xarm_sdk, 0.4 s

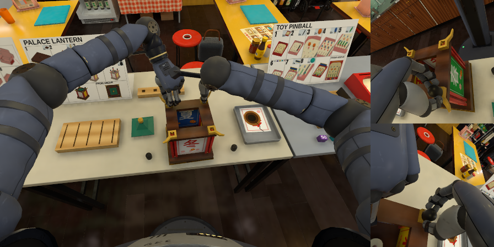R 559 -69 218, 0 1 -100, 99 -12 0, 20, tips 14 29 124, 24 64 125, 6 64 125, -10 42 56, -22 41 51. L 543 58 218, 0 0 -100, 80 60 0, 20, tips 17 -29 124, 24 -65 125, 6 -65 125, -10 -42 56, -22 -41 51. Base. Head 0 56. Camera 122 0 693, 56 0 -83, 0 -100 0
right.set_servo_cartesian([559.4, -69.0, 218.1, 179.9, -0.3, 83.0])
right.set_gripper_position(181)
right.move_thumb(14.1, 28.8, 124.5)
right.move_index(23.6, 64.2, 124.9)
right.move_middle(6.3, 64.2, 125.5)
right.move_ring(-9.9, 41.6, 56.1)
right.move_little(-22.1, 41.4, 50.9)
left.set_servo_cartesian([542.5, 58.1, 217.9, -179.9, 0.1, 126.9])
left.set_gripper_position(180)
left.move_thumb(16.6, -29.4, 124.0)
left.move_index(23.8, -64.5, 124.9)
left.move_middle(6.0, -65.1, 124.5)
left.move_ring(-9.9, -42.1, 56.2)
left.move_little(-21.5, -41.4, 51.1)
base.move(0.0, 0.0, 0.0)
head.move(-0.1, 56.1)

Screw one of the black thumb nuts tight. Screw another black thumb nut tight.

right.set_servo_cartesian([559.1, -69.5, 217.6, 180.3, 0.2, 129.7])
right.set_gripper_position(327)
right.move_thumb(14.7, 20.6, 124.3)
right.move_index(23.6, 72.9, 124.9)
right.move_middle(6.3, 73.3, 125.3)
right.move_ring(-9.8, 40.8, 59.8)
right.move_little(-21.7, 40.4, 53.9)
left.set_servo_cartesian([542.1, 59.8, 217.8, -180.0, 0.1, 173.8])
left.set_gripper_position(310)
left.move_thumb(15.4, -21.4, 123.9)
left.move_index(23.6, -72.0, 124.9)
left.move_middle(6.0, -71.4, 124.5)
left.move_ring(-9.9, -40.1, 60.8)
left.move_little(-21.0, -39.4, 55.1)
